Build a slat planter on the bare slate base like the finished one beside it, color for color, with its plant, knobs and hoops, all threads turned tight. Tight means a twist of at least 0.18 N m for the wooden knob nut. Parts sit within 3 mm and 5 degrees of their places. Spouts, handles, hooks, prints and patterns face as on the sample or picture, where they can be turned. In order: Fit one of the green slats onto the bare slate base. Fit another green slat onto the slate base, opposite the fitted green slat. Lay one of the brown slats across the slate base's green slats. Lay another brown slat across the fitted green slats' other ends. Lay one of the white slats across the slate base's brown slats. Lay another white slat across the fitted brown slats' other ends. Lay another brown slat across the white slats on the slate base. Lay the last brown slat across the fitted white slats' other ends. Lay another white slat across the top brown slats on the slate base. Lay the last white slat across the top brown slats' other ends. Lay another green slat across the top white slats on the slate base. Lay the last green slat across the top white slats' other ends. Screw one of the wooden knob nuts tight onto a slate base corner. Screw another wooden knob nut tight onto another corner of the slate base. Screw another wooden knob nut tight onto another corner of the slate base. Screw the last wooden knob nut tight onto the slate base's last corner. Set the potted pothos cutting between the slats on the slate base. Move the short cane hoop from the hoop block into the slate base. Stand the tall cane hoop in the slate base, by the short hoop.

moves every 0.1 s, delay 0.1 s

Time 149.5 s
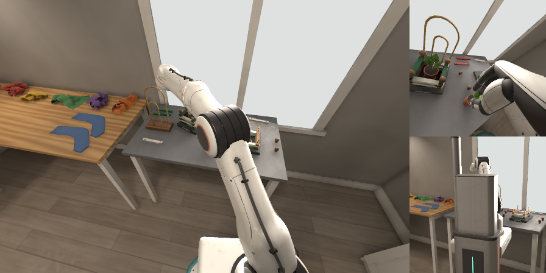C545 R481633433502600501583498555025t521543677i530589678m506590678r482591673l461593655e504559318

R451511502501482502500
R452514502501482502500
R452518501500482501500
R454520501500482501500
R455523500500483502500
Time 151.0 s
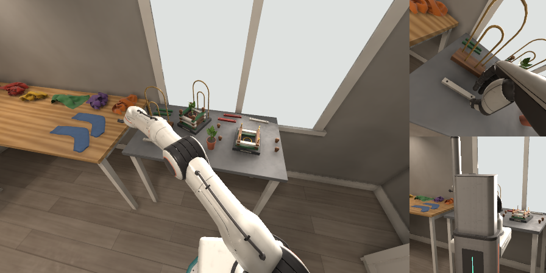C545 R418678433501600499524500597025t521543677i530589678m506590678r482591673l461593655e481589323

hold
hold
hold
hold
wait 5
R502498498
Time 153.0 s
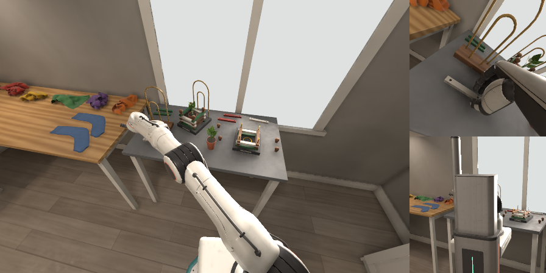C545 R417686436501600500524500597025t521543677i530589678m506590678r482591673l461593655e480597325

hold
R501500499
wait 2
Rt500507500i500495500m500495500r500494500l500495500
hold
R501500499500501500500i500495500m500495500r500494499l500495500
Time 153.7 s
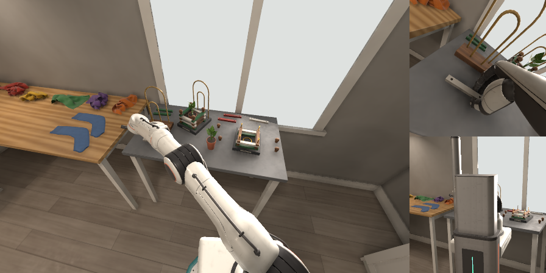C545 R417689436500600500523500597021t521545677i530587678m506587678r482588673l461591655e480599326

Rt500506500i500495500m500495500r500494499l500495500
Rt500501500i500499500m500498500r500494500l500495500
Rt501509497i499496499m500498499l500495500
Rt502517494i499493497m500497498
Rt503524492i499489496m500495497
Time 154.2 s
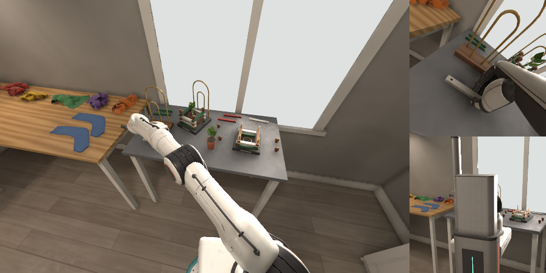C545 R417689436500600500524500597015t521547677i530584678m506584678r482580673l461583655e480600326

Rt502522493
Ri499488496m501494497r500498499l500499500
hold
hold
R502494498
R502486499
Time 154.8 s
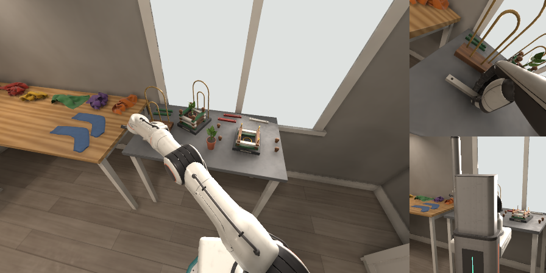C545 R417689436500600500524500597012t521550677i529584678m506584678r482579672l460581655e480600326

R505471502
R511462505
R521459508
R530461509
R537464510
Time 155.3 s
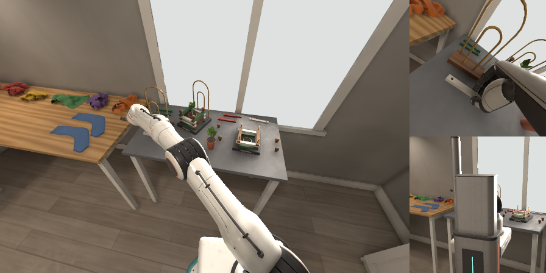C545 R422674438500600500524500597012t521550677i529584678m506584678r482578672l460581655e483590325

R541469509
R544475507
R546477506
R548479506
R549481505
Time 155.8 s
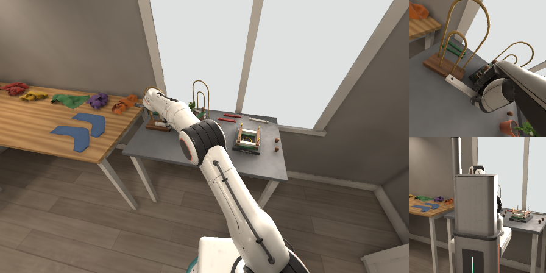C545 R442660443500600500524500597012t521550677i529584678m506584678r482578672l460581655e495572324

R550484504
R551485503
R550487502
R549489502500501499500
R551490502
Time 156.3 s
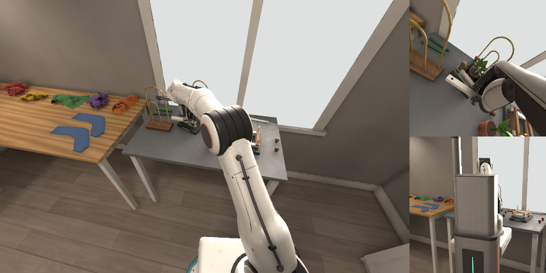C545 R471650447500600500524500597012t521550677i529584678m506584678r482578672l460581655e509559321

R551490501
R552490500
R551492500
R552493500500500499500
R551493500
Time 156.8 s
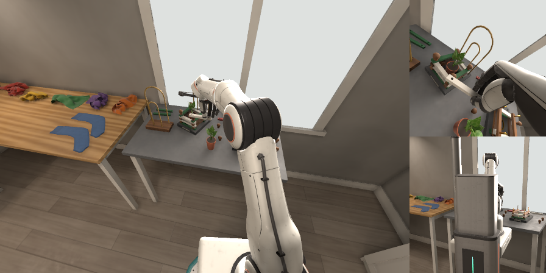C545 R499646448501600501525499597012t521550677i529584678m506584678r482578672l460581655e521552318

R551493500
R551495499500501499500t501520493i500487496
R552495499
R552495498
R551496498
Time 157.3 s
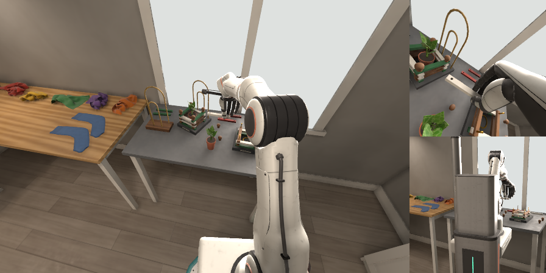C545 R525643448502600501525499597012t521550676i530584678m506584678r482578672l460581655e531549316

R551497498
R552497498
R551499498
R551502498500500499500
R549506498
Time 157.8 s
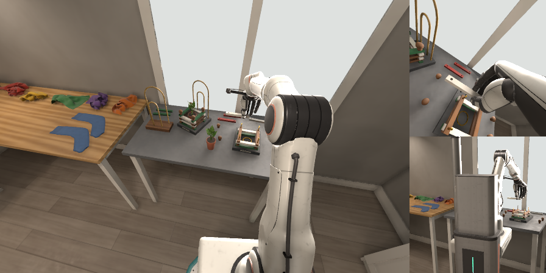C545 R556642448502600500525499597012t521551676i530584678m506584678r482578672l460581655e541549315

R543513498501500499500
R534519498
R518518499
R506514499
R501506499
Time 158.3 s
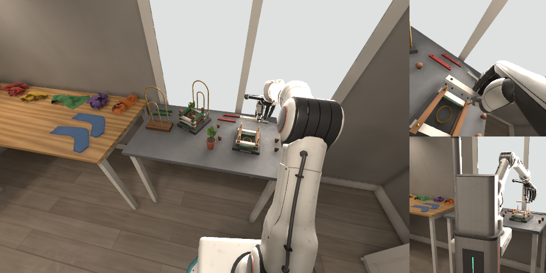C545 R576650448503600501525499597012t521551676i530584678m506585678r482578672l460581655e549552318

hold
R499499499
hold
hold
hold
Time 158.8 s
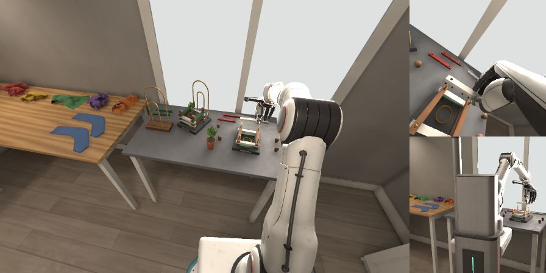C545 R576652448504600501525498597012t521551676i530584678m506585678r482578672l460581655e549553319

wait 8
R499499499
hold
hold
hold
R500503497501500500500
R499507494502499499500
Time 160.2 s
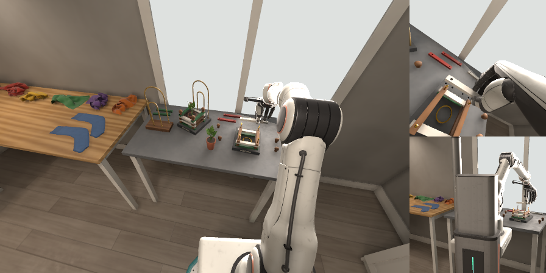C545 R576652448504600501525498597012t521551676i530584678m506585678r482578672l460581655e549552319

R498509494502499499500
R499508496
R500508498
R500508499
R500507499
